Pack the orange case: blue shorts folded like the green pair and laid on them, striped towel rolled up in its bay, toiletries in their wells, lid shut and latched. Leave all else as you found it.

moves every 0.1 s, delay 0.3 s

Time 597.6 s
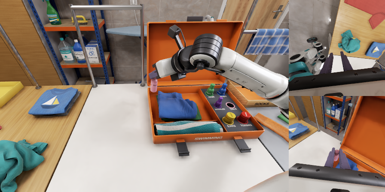C540 R513572370462564567587500549017e605558308 L391565258518596523457486589031e374536177 E476540

R535499497500502500500
R535499497
R535499497500501500500
R535499497500502500500e517462462
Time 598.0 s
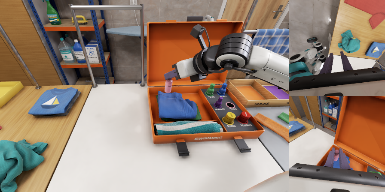C540 R528572368465564568589500546017e619548296 L391565258518596523457486589031e374536177 E476540

R536500497500502500500e512466462
R536500498e507466463
R536500498499502499500e504471467
R537500498
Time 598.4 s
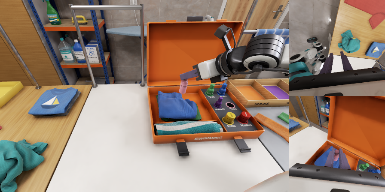C540 R544571366466564569590500544017e630531279 L391565258518596523457486589031e374536177 E476540

R539499499500502500500
R542500499
R544501499500502500500
R545501499
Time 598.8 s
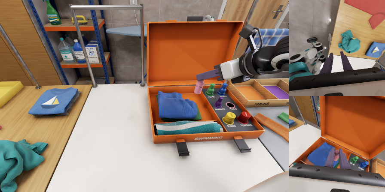C540 R560571365468564569591500542017e632518263 L391565258518596523457486589031e374536177 E476540

R544501499500502499500
R540500500
R534501500499502499500
R527502500
